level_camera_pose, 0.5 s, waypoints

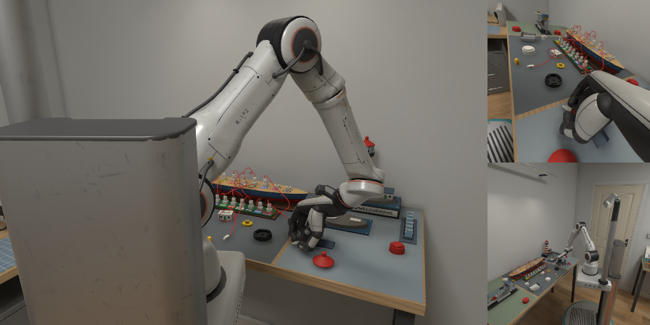R 148 534 898, -36 92 -13, -33 0 94, 6, tips 25 47 154, 25 87 157, 9 62 105, -14 57 94, -30 56 85. Base. Camera 534, -1 29 96, 100 2 0
R537633475464592487467500594006t500500500i500500500m500500500r500500500l500500500 B500500500

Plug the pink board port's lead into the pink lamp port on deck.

R537634475464592487467500594000t500503499i500494499l500500499
